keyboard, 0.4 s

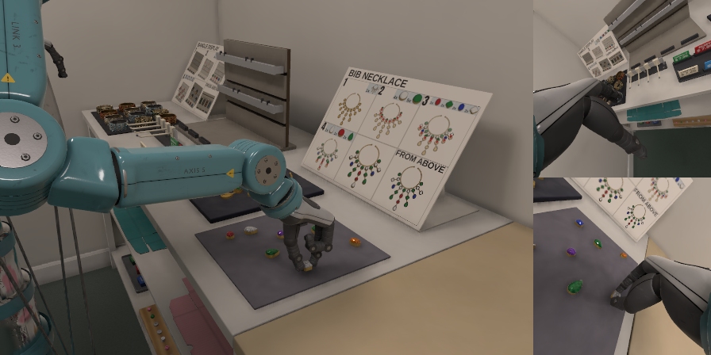R 69 396 583, 0 100 0, 89 0 45, 4, tips 15 33 125, 15 59 126, 7 44 69. L -602 179 1128, 0 100 0, -51 0 -86, 96, tips 15 12 123, 21 -106 124, 4 -106 125. Base. Camera 418, 0 39 92, 100 0 0

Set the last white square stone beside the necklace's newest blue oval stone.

R> a13 r26 w62 e10 x4 middle 0 1 -1
